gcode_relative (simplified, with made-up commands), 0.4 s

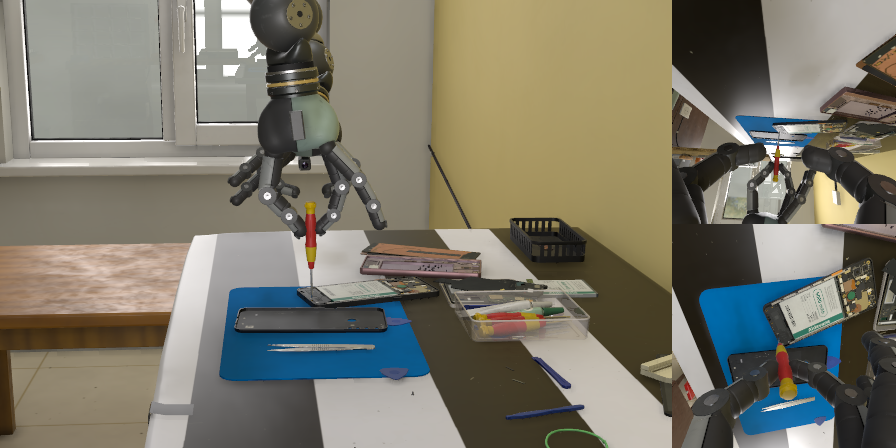R 342 54 800, 12 -6 -99, 99 0 12, 5, tips 0 -12 144, 23 78 145, 0 11 146, -23 78 145. L 348 270 788, 0 -71 -71, 100 0 0, 29, tips 0 24 129, 23 -102 129, 0 -23 131, -23 -103 129. Base. Camera 321 -1054 1051, 4 97 -22, 100 -4 0

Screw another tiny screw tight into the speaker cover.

T1 G91 G1 X-2.1 Y2.3 Z0.0 A0.9 B-0.1 C-49.2 S0.0
